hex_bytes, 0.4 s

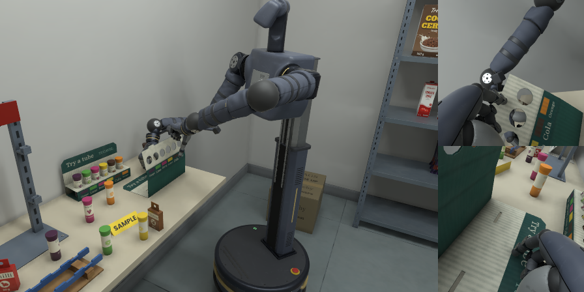R -268 689 1295, 30 94 -18, -47 -2 -88, 67, tips 16 -12 123, 16 97 126, 7 43 74, -10 40 66, -21 39 60. L -153 522 1222, -36 91 19, 26 29 -92, 73, tips 15 12 123, 15 -108 123, 6 -44 75, -10 -40 66, -21 -39 60. Base. Camera 1502, 1 39 92, 100 -4 0

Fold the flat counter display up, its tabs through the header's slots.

7F87FB80180C80F8155827EF7ED7E780080080080080080080080080080080080089589A7AA81B7E48153BD800800800804816804800800800800800800800800800800800800
